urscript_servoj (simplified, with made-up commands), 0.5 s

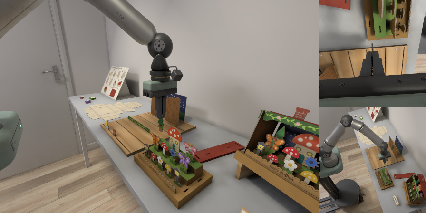R joints -2 41 -32 97 27 50 48, 548 -200 130, 0 0 -100, -100 0 0, 2. Torso joints 554. Base. Camera 251 -586 315, 58 76 -30, 80 -61 -1
servoj([-0.0284, 0.7194, -0.5672, 1.6851, 0.4792, 0.8792, 0.8367])
rq_move(251)
set_torso([0.554])
set_base([0.000, 0.000, 0.0000])

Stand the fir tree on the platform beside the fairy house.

servoj([0.0474, 0.7237, -0.5676, 1.7106, 0.4905, 0.8537, 0.7451])
rq_move(255)
